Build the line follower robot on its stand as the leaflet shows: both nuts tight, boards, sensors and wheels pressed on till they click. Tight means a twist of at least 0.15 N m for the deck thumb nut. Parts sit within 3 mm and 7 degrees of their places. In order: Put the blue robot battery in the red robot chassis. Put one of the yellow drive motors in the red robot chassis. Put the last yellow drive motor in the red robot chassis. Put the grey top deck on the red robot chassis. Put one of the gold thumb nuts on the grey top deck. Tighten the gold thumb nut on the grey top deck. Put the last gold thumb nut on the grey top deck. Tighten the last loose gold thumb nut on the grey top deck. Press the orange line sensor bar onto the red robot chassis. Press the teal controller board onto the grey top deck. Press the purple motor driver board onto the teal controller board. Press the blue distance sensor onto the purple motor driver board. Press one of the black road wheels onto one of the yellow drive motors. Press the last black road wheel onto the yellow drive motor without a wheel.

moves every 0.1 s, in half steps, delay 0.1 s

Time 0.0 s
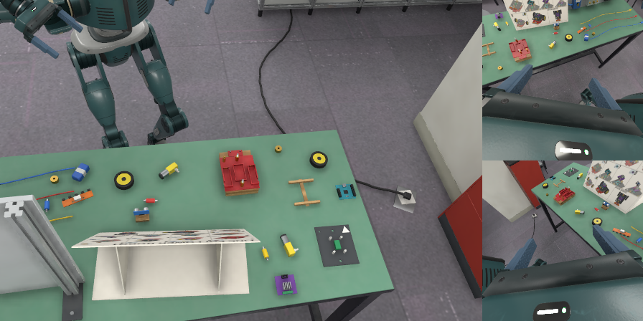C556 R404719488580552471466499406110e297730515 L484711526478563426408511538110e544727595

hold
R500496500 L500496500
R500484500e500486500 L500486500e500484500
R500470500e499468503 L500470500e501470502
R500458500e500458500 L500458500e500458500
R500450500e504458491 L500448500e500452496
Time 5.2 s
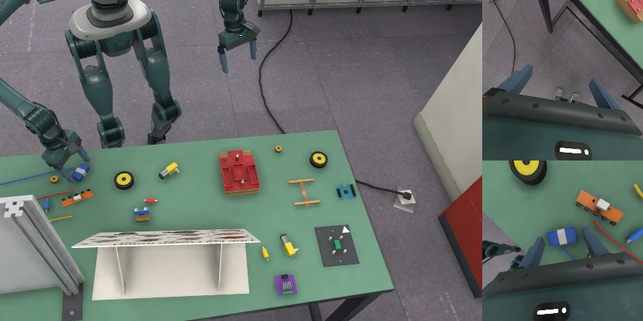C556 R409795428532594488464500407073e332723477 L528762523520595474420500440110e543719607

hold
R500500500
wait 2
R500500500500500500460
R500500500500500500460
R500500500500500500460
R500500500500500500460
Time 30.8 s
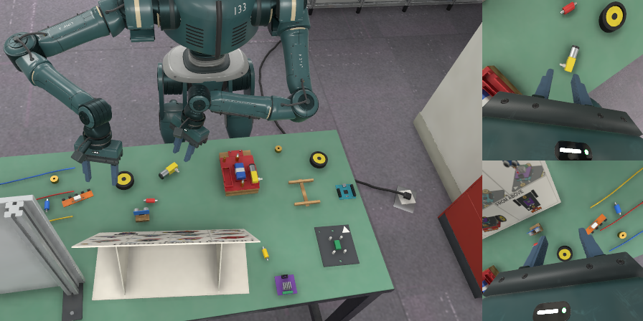C556 R435763401497595468400500510061e380714470 L482781437477594474426500567036e569738459

L482506501499508503500
hold
hold
hold
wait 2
L494514494
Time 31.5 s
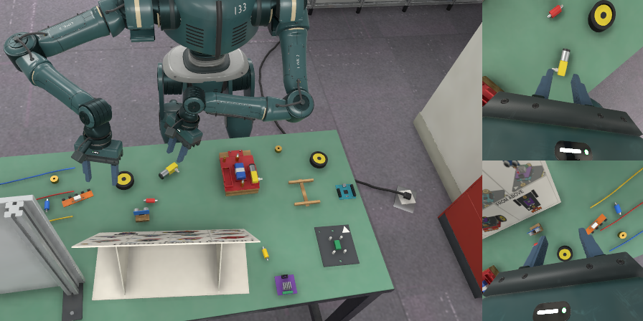C556 R435763401497595468400500510061e380714470 L479781437475593474428500570036e568738459

L489530488500502500500
L484544484
L482548485500502500500
L486544487
L490534490
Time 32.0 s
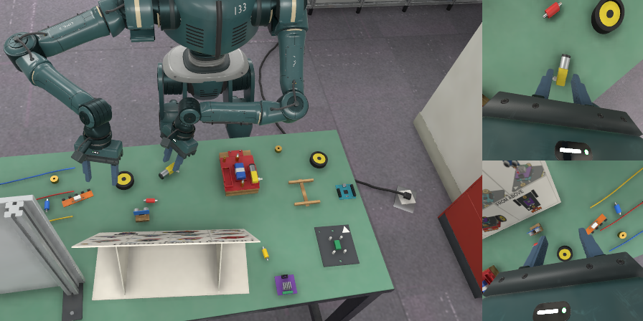C556 R435763401497595468400500510061e380714470 L475793433474593475429500571036e564741461

L494520494
L499510498
hold
L500500500
hold
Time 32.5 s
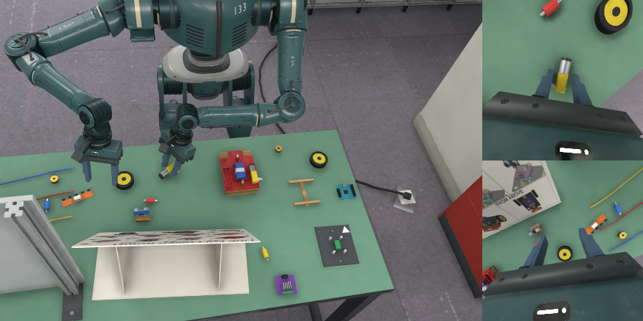C556 R435763401497595468400500510061e380714470 L475795433474593475429500571036e563743461

hold
hold
L500500500500500500464
hold
hold
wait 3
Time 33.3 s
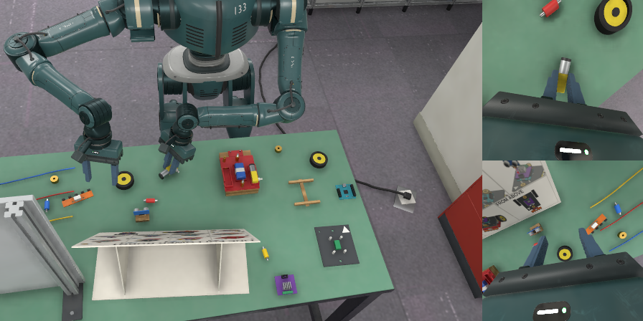C556 R435763401497595468400500510061e380714470 L475795433474593475429500571018e563743461

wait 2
L502492499499504498500
L506482499498508497500
L519470496497526490500
L533462493493546483500
L550458487490566478500
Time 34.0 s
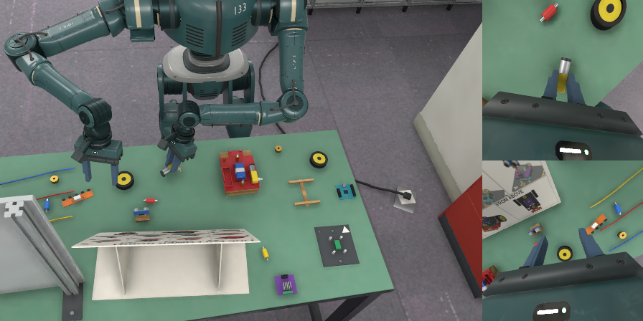C556 R435763401497595468400500510061e380714470 L479789432476594476444507583018e566737458

L561458486487582473500
L568460486485592474500
L570466485488594475500
L573472483490594474500
L574478485491596475500
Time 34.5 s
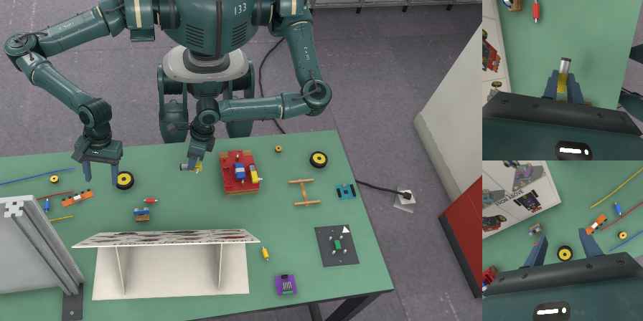C556 R435763401497595468400500510061e380714470 L497779428482596481525523594018e580721455

L575488487496594477500
L574496488502592480500
L567506492517586486500
L558514497533578490500
L547516501544566496500
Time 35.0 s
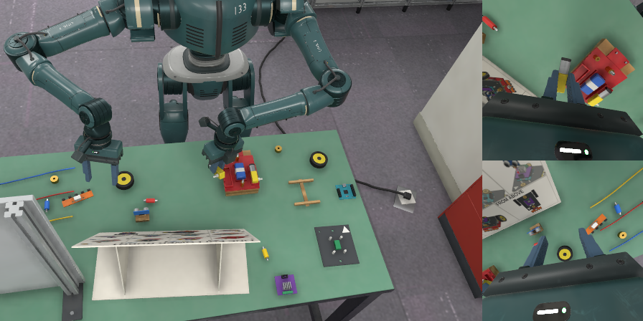C556 R435763401497595468400500510061e380714470 L515779425489599503588509546018e588714456

L533514506544552500500
L522512506536536502500
L514508504524522502500
L508504502514514501500
L503502501507506500500
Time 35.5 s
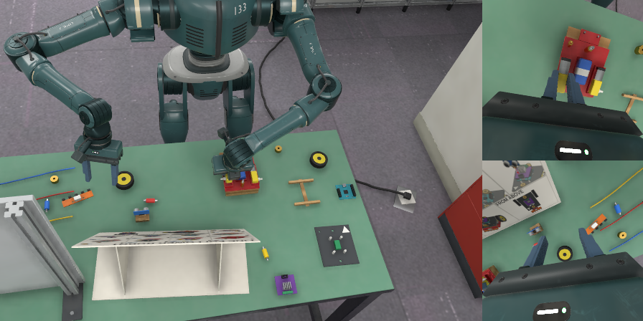C556 R435763401497595468400500510061e380714470 L521781426493594534598500518018e582718455

L503500501503502501500
L500500500
hold
hold
hold
L500502500504500491500
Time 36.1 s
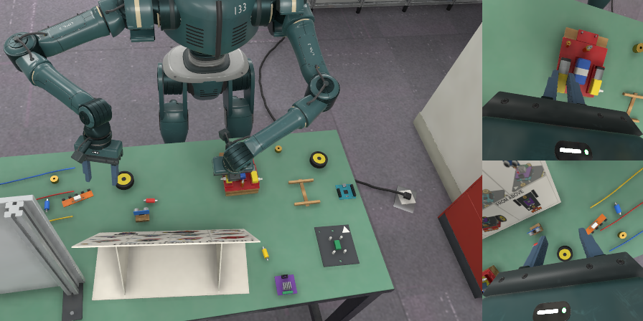C556 R435763401497595468400500510061e380714470 L521781426494593536599500517018e581718455

L501506502509500483500
L498508501510500478500
L498510501510500478500
L500510500507502484500
L501510502504502491500
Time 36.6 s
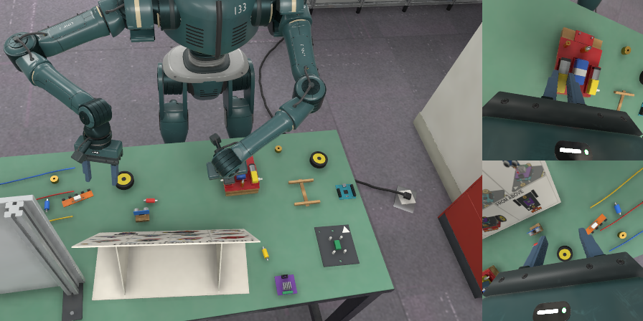C556 R435763401497595468400500510061e380714470 L521784426509590543597482516018e570718452

L499508498
L498506497
L494502494
L496502493498500504500
L500504496494498513500
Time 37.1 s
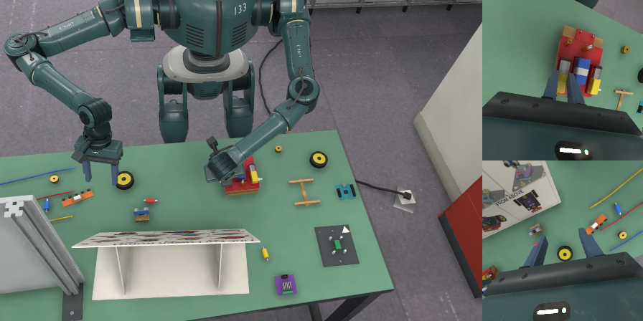C556 R435763401497595468400500510061e380714470 L520785426510589544597481516018e568719452

L501506497487498521500
L501506497485500522500
L502508499487500521500
L502512499492500514500
L503512501
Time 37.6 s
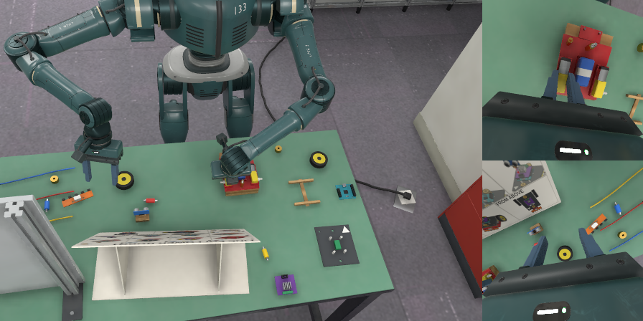C556 R435763401497595468400500510061e380714470 L521787426494593535598499517018e580720455

L503508501498500501500
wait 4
L500500500500500500500
hold
hold
hold
L500500500500500500514
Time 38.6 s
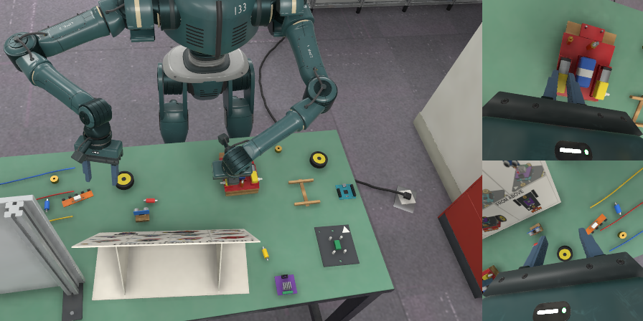C556 R435763401497595468400500510061e380714470 L521787426494594534599500517018e580721455

L500500500500500500509
hold
hold
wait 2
L501492497
L503484494500498500500
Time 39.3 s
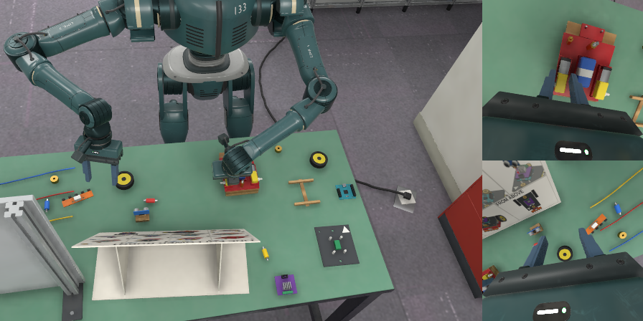C556 R435763401497595468400500510061e380714470 L521786426494594534599500517027e580720455

L505470485496496498500
L510460478489490497500
L521460472472478495500
L536466466455462494506
L549474461441446494500
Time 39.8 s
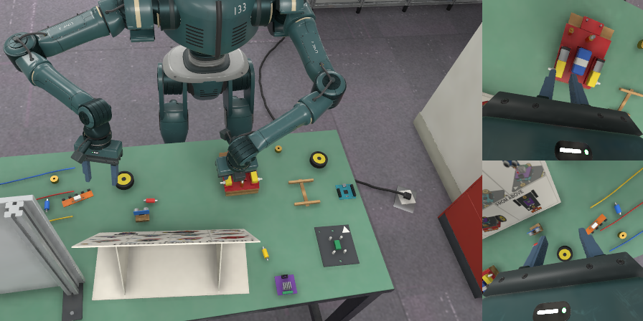C556 R435763401497595468400500510061e380714470 L527777419493599508592503538033e589713457

L557482458437436499500
L566486458446426506500
L573488458459420512500
L584496457476412518500
L590502460488406523500
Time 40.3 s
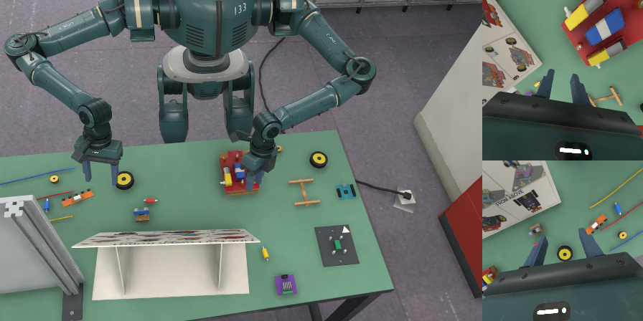C556 R435763401497595468400500510061e380714470 L544774408495594467551531580033e608711468

L593508461496406525500
L592512463499406526500
L594516462499406526500
L594520462497406527500
L590522464495408528500
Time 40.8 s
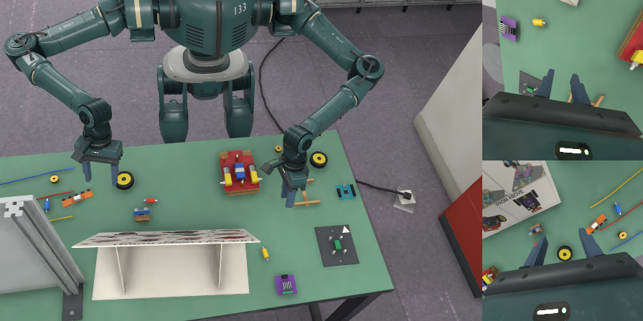C556 R435763401497595468400500510061e380714470 L569777398502593464463534586033e615716475

L592520463493406527500
L591520462489406529500
L589520463486408531500
L585518463480416534500e509514516
L579514464473424534500
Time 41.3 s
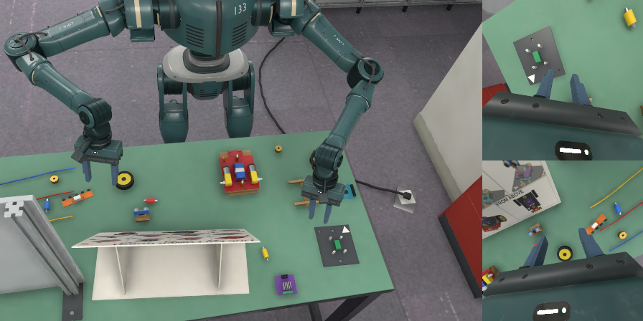C556 R435762401497595468400500510061e380714470 L595783386507590457403515517033e617721479

L561508470473440529500
L544504477476458523500
L526500485485476513500
L510500494492490507500
hold
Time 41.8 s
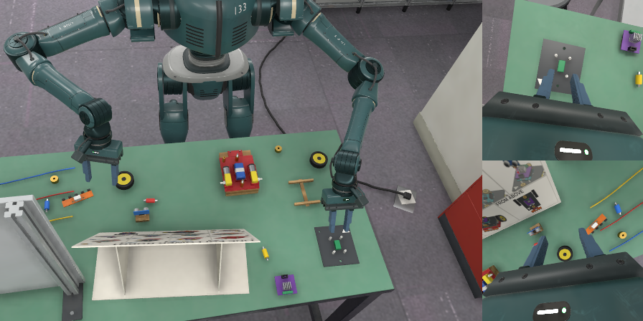C556 R435763401497595468400500510061e380714470 L604784382507584446401500488033e619725483

hold
hold
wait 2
L502512492500498500500
L504526484
L505536476
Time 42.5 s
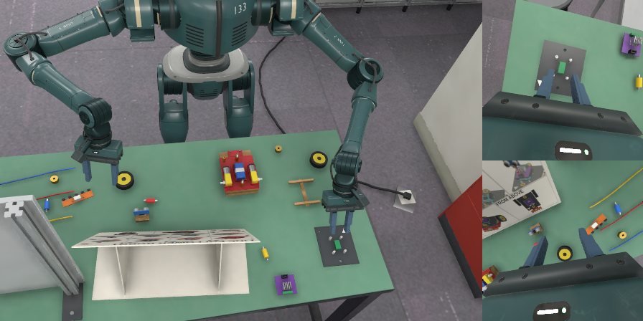C556 R435763401497595468400500510061e380714470 L604786380507584446401500487033e618726482

L504538475
L503536477
L502528483
L501516490
L501506495
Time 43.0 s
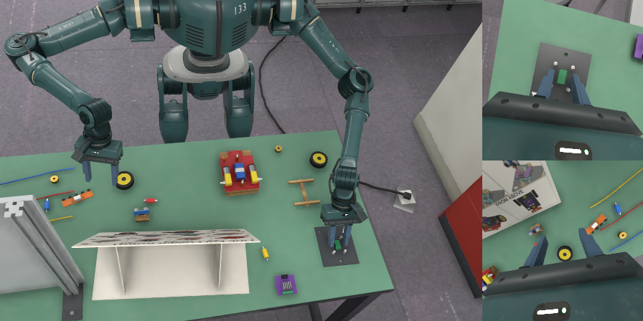C556 R435763401497595468400500510061e380714470 L605794375507584446401500487033e612730477

L501502497
hold
hold
L500500500500500500467
hold
hold
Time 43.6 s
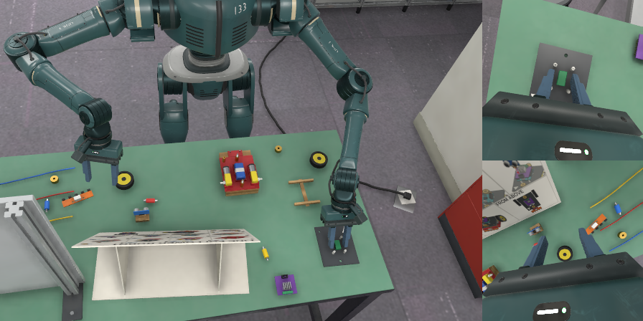C556 R435763401497595468400500510061e380714470 L605795374507584446401500487024e611730476

hold
hold
hold
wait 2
L498490501502500499500
L491478505504500500500
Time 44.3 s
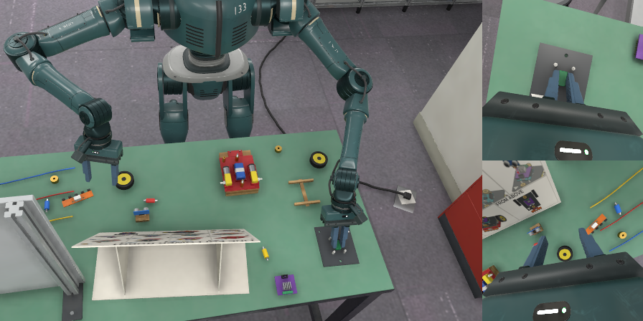C556 R435763401497595468400500510061e380714470 L605795375507584446401500487015e611729476

L476456514511498499500
L456442528518498499500
L432436546522498501500
L412440564523498503500
L406454577516498504500
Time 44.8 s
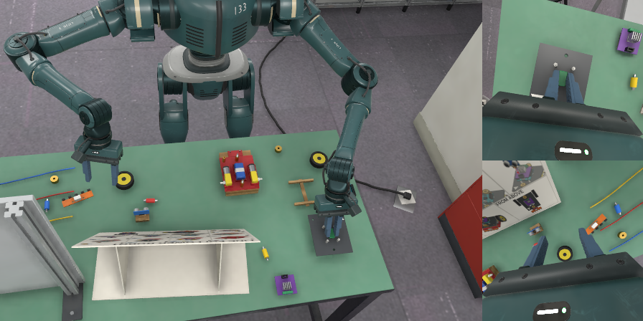C556 R435763401497595468400500510061e380714470 L593782382508590458401502486015e614723476

L407468588510498506500
L410482596507498508500
L411492602505500509500e517502522
L413498605504500507500e516502521
L417502608500498504500
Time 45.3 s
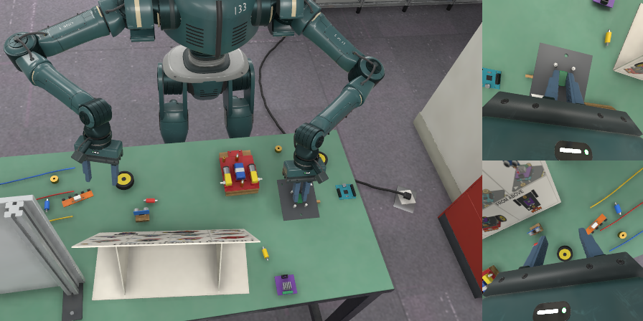C556 R435763401497595468400500510061e380714470 L569775407503593464401497485015e619722482

L424504606488498500500
L435504595478496494500
L447504576474496492500
L464502553478498490500
L480502530486498492500
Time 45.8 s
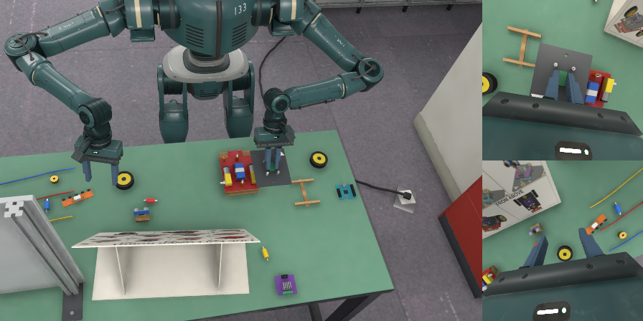C556 R435762401497595468400500510061e380714470 L552776431507586450402498483015e618729484

L493502511
hold
L500500500
hold
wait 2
L500500500498500501500
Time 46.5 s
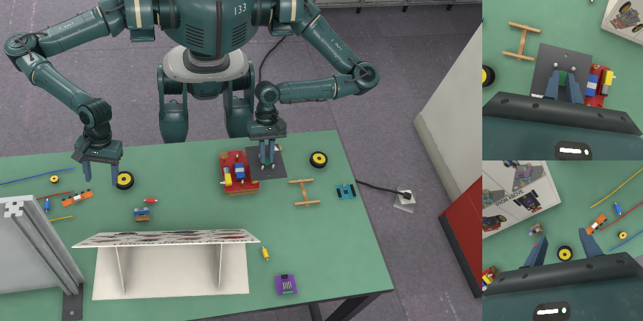C556 R435763401497595468400500510061e380714470 L551777434510584447402500482015e617730483

hold
hold
hold
L485500497
L467502496500502500500
L448504490
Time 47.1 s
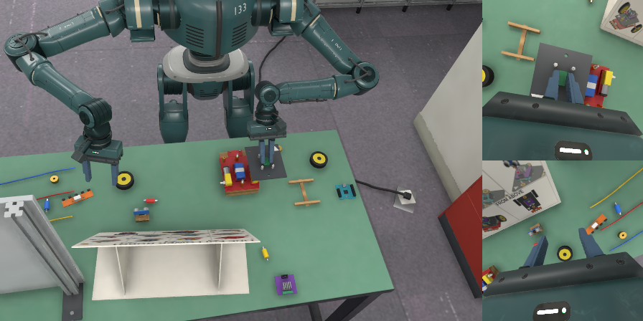C556 R435763401497595468400500510061e380714470 L548777434510584446402500482015e615731481

L437504487e446512450
L432504486502500499500
L436504488502502499500
L455506494
L477508497
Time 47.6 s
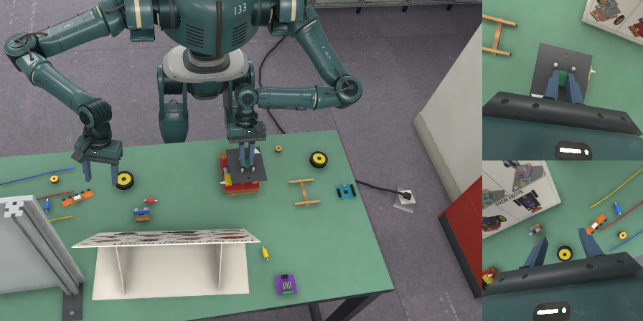C556 R435763401497595468400500510061e380714470 L532778431510584447401501483015e601735470

L492512498
L497516499
L500518500
L500522500
L500510500
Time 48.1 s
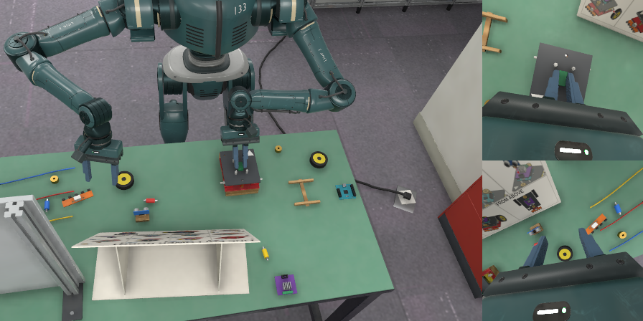C556 R435763401497595468400500510061e380714470 L531782430509584447401501483015e600737471

L500504500
hold
hold
L500502500500500500514
L500502500500500500510
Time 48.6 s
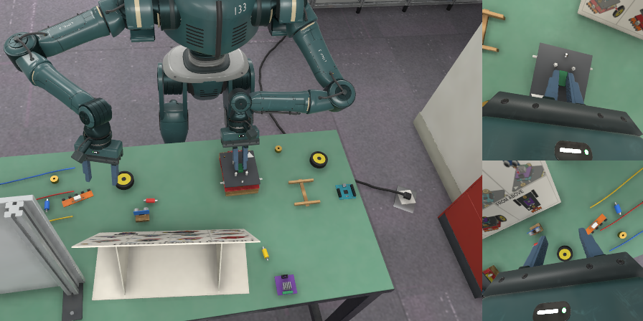C556 R435763401497595468400500510061e380714470 L531783431509584447401500483020e600737471

hold
hold
hold
hold
hold
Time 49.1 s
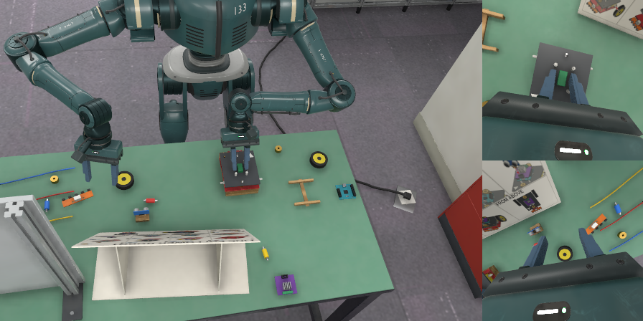C556 R435763401497595468400500510061e380714470 L531783430509584447401500483025e600737471

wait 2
R483508507501498502479 L499492505
R462518515503494505500 L497482511
R433530527503490510500 L497468518
R410542536504486511500 L502458524504500502500e506470490
R392548541507484512500 L521458525514500508500e535450501
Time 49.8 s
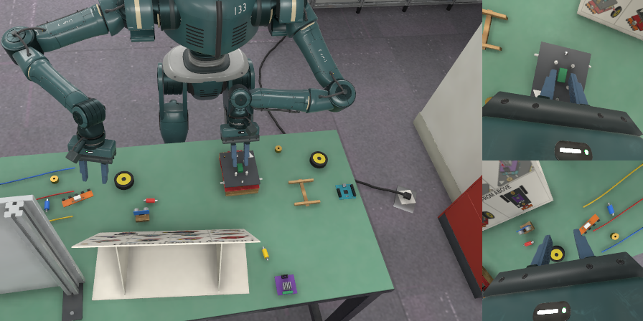C556 R424768406494595469400495504040e375710479 L530778434509584447401500484025e601734470

R387552544510484513500 L545464518523500512500e560452524
R389552547518482508500 L580470507527498515500e585456555
R398548547530482499500 L607476498526496513500e592466581
R419538540534486492500 L621478490517494506500e583468588
R442528531534490487500 L627478487510494497500
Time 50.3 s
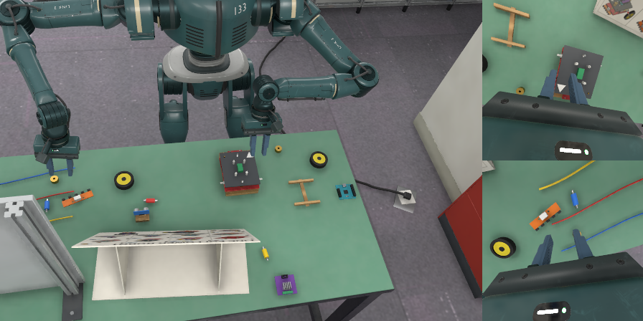C556 R396781418493599485401491487040e371703491 L549769436500594465402493481025e621723485

R468518521524494489500 L632476484505494493500
R489508509510498494500 L628478486502492492500
L611482489500492493500
L589484490501494495500
L556488493
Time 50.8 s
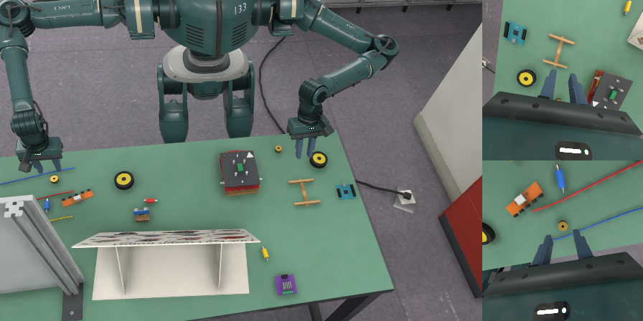C556 R390784421500600499402500483040e371703490 L582764432507595468403499475025e632715503

L532494496501498497500
hold
hold
L500500500
hold
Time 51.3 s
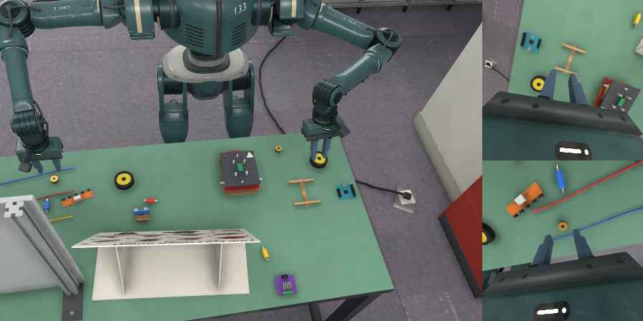C556 R390784421500600499402500483040e371703490 L588762431509595469404500473025e633714505

R500502500502500499500
R500516500
R499530498
R499544498
R502550499
R500546500
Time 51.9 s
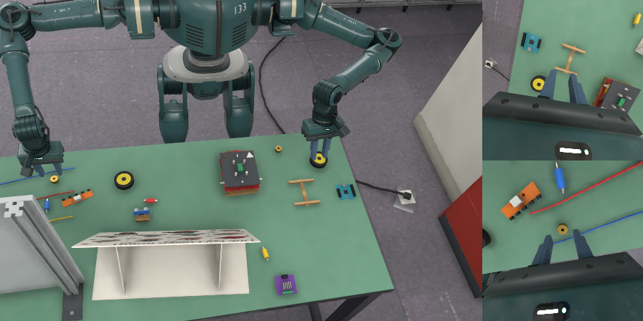C556 R390792421501600500402501483040e372707487 L588762431509595469404500473025e633714505

R500534500
R500520500501498502500
R502508499
R500502500
hold
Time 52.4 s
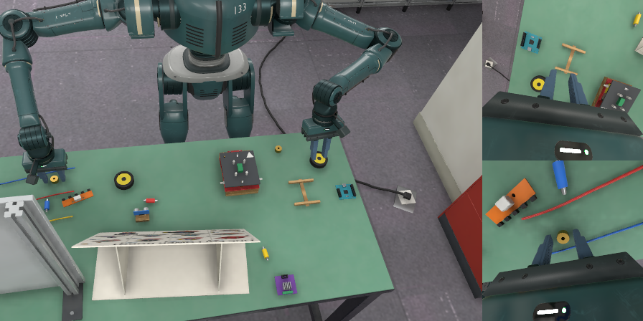C556 R390798421500600501402500482040e373709485 L588762431509595469404500473025e633714505

hold
hold
R500500500500500500460
hold
hold
hold
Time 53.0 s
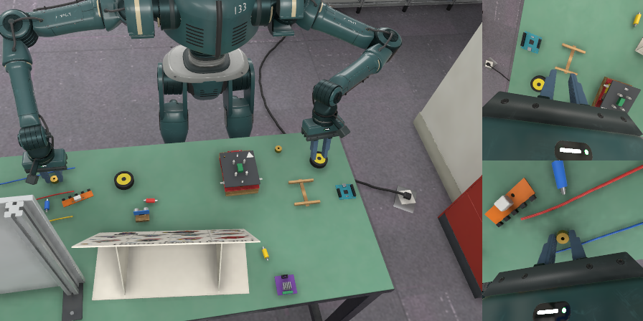C556 R390798421500600501402500482022e373709486 L588762431509595469404500473025e633714505

hold
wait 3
R503490498498498501500
R511478499495490503500
R533460497488470507500
R559446494482446513500
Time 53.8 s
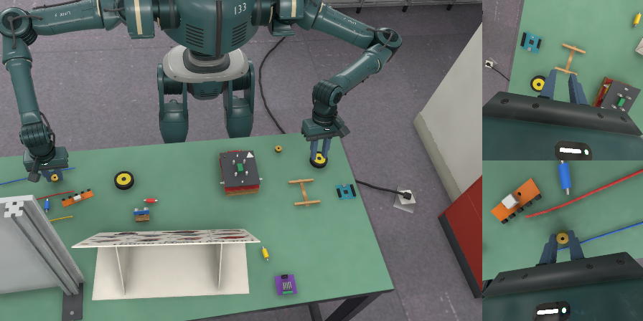C556 R395792420496600494406495467022e372706487 L588762431509595469404500473025e633714505

R583440492479426516500
R603440491480410521500
R615444496488404519500
R625450497497400515500
R631458499505398513500
